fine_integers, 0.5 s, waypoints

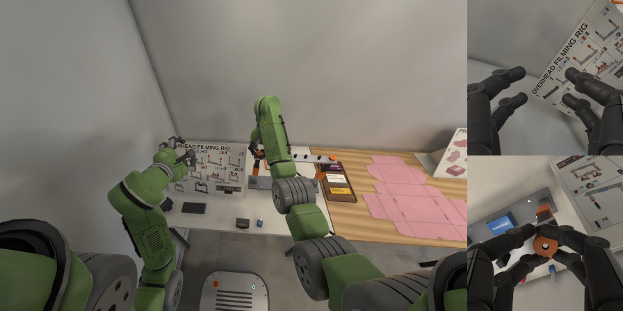R 622 -81 1070, 1 0 -100, 40 92 0, 4, tips 18 -18 145, 18 2 141, -18 16 145, -18 -3 141. L 459 196 1247, 86 0 -51, -43 -54 -73, 45, tips 19 31 146, 18 -31 146, -18 -30 147, -18 31 147. Base. Camera 111 5 1668, 63 4 -77, 7 -100 0
62199,-8123,107029,6367,30716,43,416,1808,-1797,14452,1842,220,14077,-1842,1623,14464,-1842,-274,14113,45870,19579,124691,-20833,11469,-11954,4532,1857,3062,14647,1842,-3070,14646,-1842,-3028,14651,-1842,3057,14679,0,0,0

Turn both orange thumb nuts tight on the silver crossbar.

62165,-8068,107279,6779,30610,23,3839,1820,-2196,14710,1842,2501,14759,-1842,2134,14673,-1842,-2615,14790,45837,19605,124690,-20836,11466,-11960,4513,1857,3070,14645,1842,-3078,14640,-1842,-3038,14645,-1842,3093,14671,-3,-6,-2
